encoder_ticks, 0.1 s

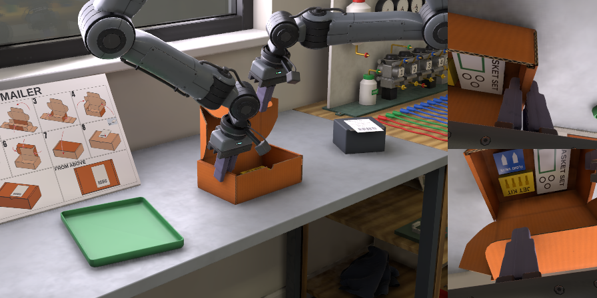R joints 4 25 -58 113 -11 -80 59, 324 -30 201, 34 8 -94, -24 97 0, 0. L joints 25 32 -97 96 -7 -68 115, 266 107 63, 33 8 -94, -23 97 0, 9. Torso joints 763. Base. Camera -1128 787 659, 85 -42 -32, -44 -90 -1
2099,2330,1392,3330,1923,1142,2717,0,2338,2408,940,3137,1973,1274,3352,9,763,0,0,2048

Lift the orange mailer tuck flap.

2065,2343,1416,3408,1916,1091,2706,0,2339,2404,934,3129,1978,1279,3352,7,763,0,0,2048
